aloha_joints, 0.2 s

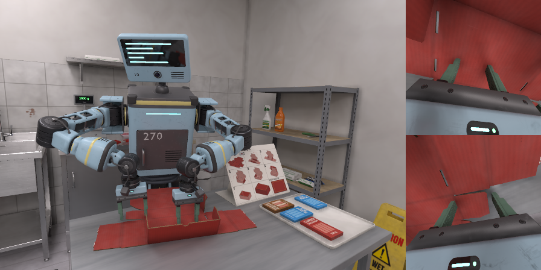R joints 99 38 -110 112 76 -67 -102, 396 -150 19, 0 6 -100, -1 -100 -6, 80. L joints 94 17 -102 86 77 -74 -104, 479 48 15, 5 0 -100, 6 -100 0, 59. Torso joints 481. Base. Camera 1286 -147 480, -94 29 -16, 29 96 3
[1.646, 0.289, -1.774, 1.501, 1.343, -1.288, -1.813, 0.54, 1.725, 0.670, -1.914, 1.961, 1.321, -1.165, -1.786, 0.73, 0.481, 0.000, 0.000, 0.000]

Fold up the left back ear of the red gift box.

[1.626, 0.287, -1.786, 1.488, 1.327, -1.263, -1.816, 0.54, 1.717, 0.666, -1.916, 1.951, 1.310, -1.160, -1.787, 0.73, 0.480, 0.000, 0.000, 0.000]
